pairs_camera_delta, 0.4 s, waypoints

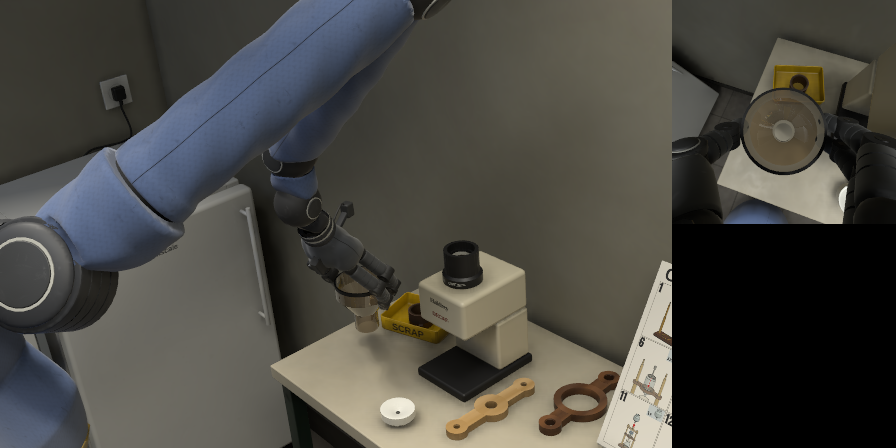R 45 113 1696, 40 55 73, 79 20 -58, 91, tips 0 -59 177, 15 55 178, -15 55 178. Camera 1008, -12 -89 -45

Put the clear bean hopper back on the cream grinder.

position x=+8 y=-125 z=-77 rotation rx=+0.8 ry=+5.8 rz=+3.2 grip=-15 thumb thumb_x=+0 thumb_y=+26 thumb_z=-3 index index_x=+0 index_y=-22 index_z=-2 middle middle_x=+0 middle_y=-20 middle_z=-2
